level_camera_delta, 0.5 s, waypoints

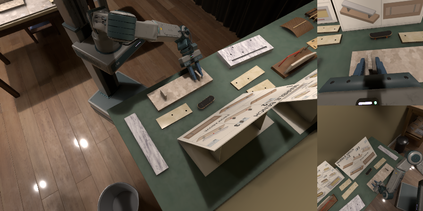R 181 751 595, 41 63 -65, -84 -1 -54, 31. Base. Camera 789, -3 87 49, 100 3 0

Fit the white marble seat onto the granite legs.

R455433446500500499521 B500500500
